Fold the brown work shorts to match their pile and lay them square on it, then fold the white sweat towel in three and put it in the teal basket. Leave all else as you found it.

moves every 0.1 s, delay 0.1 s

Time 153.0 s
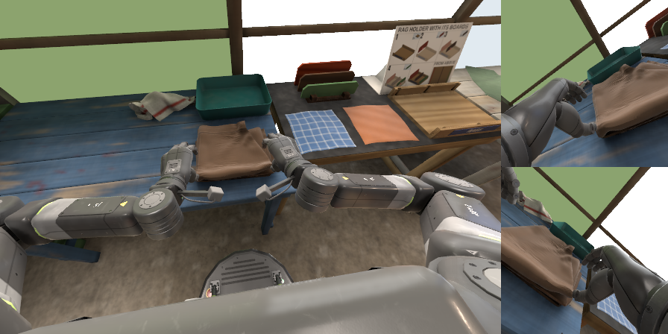C556 R520608332487588546473452583057t514510625i521582625m504583625r487583622l472585609e612590289 L462608323500587550515549414057t515489624i521417625m504417625r487417622l472415609e387583269 E492552

R503485509493500499500 L491484508493500500500
R503485510493500499500 L489485509493500500500
R503484512493500499500 L488485510493500499500
R504485514493500499500 L486485511493500499500
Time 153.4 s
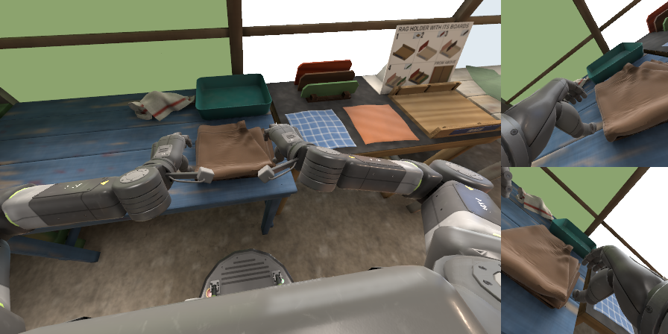C556 R521602335488592538472460587057t514510625i521582625m504583625r487583622l472585609e612585293 L459601326501591541515541410057t515489624i521417625m504417625r487417622l472415609e384576270 E492552

R504484516492500499500 L485484513493499499500
R505484518493500499500 L484484515493500499500
R505484519493500499500 L483484516493500499500
R504488515494500500500e499487506 L486487513494500499500
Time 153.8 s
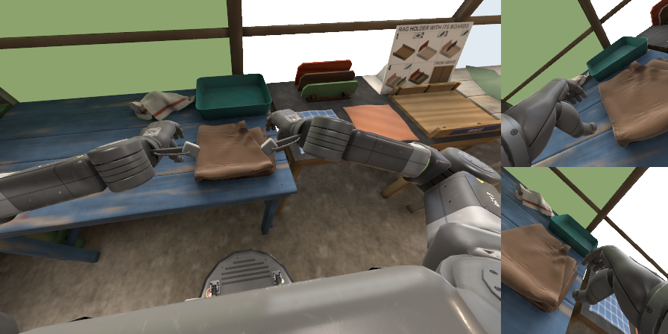C556 R523596342489596527471471591057t514510625i521582625m504583625r487583622l472585609e611578297 L452595332502595531516530406057t515489624i521417625m504417625r487417622l472415609e380568267 E492552

R502493507497500500500 L493493506
L498497501
hold
hold
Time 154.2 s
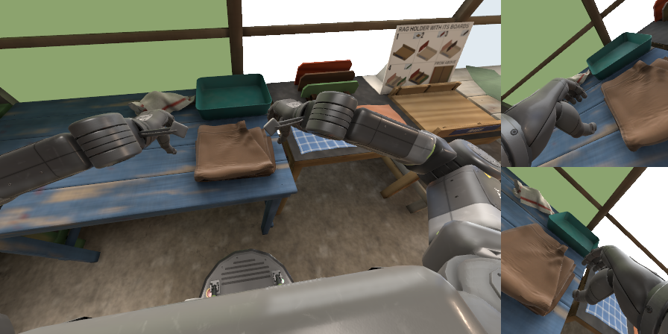C556 R524594345490597523471475593057t514510625i521582625m504583625r487583622l472585609e611576298 L449593334503596527516526405057t515489624i521417625m504417625r487417622l472415609e379566267 E492552

R500499499
hold
R498499502500501500500t501501500l501499500 L499499500
R495499507498503500500 L497499502499500500500
R492499512497505499500t500504500i500499500m500499500r500499500 L494498504498500500500
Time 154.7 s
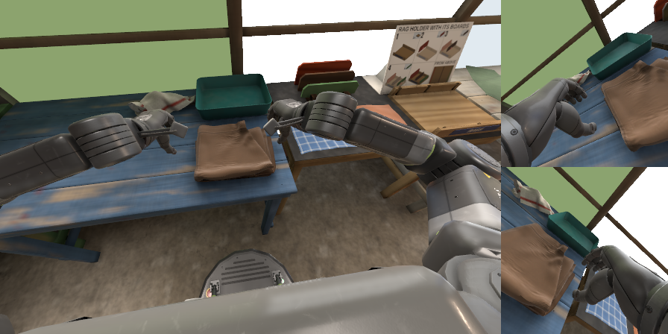C556 R524594346490597523472475593057t515511624i521582625m504583625r487583622l472585609e611576298 L449593334503596527516526405057t515489624i521417625m504417625r487417622l472415609e379566267 E492552

R490500515497506499500t500508500i500496500m500498500 L493498505497500500500
R489500516497507499500t500502500i500499500m500499500r500498500l500498500 L492498506497500500500
R489500517496507499500t500499500i500499500m500499500 L492498506497500500500
R488501518496508499500t500498500i500499500m500498500r500498500l500498500 L491497507497500501500
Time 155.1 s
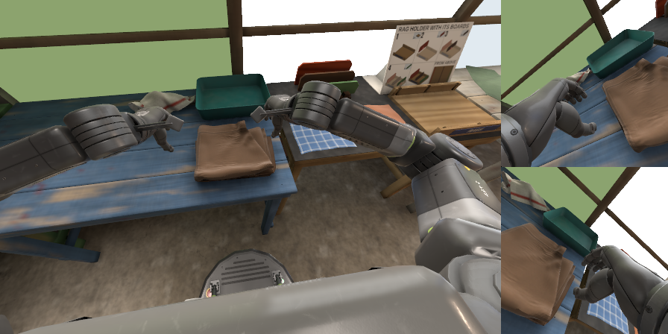C556 R520594351492598519479480596050t515516625i521580625m504581625r487582622l473584609e604576304 L447593336503597523516522404057t515489624i521417625m504417625r487417622l472415609e379565266 E492552

R487502519496508499500 L491497507496501501500
R485503519496509499500t500501500m500499500r500498500l500498500 L490497508496501500500
R484503520495510499500t500506500i500497500m500499500 L489497509496500500500
R483504520495510499500t500502500m500498500r500498500l500498500 L488497509496500501500
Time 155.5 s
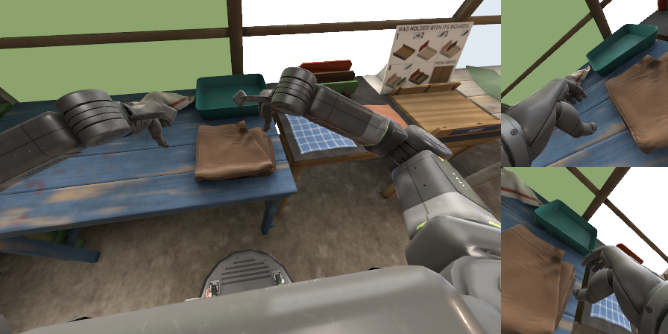C556 R514596360496599513492487599050t515515625i521579626m504580625r487579622l473581609e590576311 L442592340503598517515517403057t515489624i521417625m504417625r487417622l472415609e378563265 E492552

R483506521494511499500t500505499i500496499r500498499e468494513 L488497509496500501500e500493501
R483507519495511499500t501512498i500493499m500495499r500497499l500497500 L489497509496501501500
R483507518495510499500t500501500i500499500m500499500r500498500l500498500 L489497510496501500500
R484509516496508499500t500505500i500497500m500498500r500498500l500497500 L489498509495500500500
